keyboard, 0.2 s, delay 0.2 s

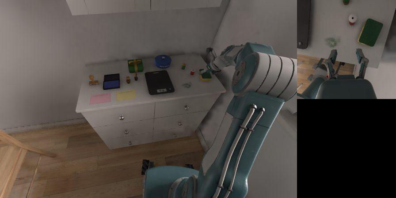R 339 501 603, -19 87 45, 92 0 39, 48. Base. Head 6 52. Camera 1476, 0 78 62, 100 0 0

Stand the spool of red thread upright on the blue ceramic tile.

> a4 f15 w25 q1
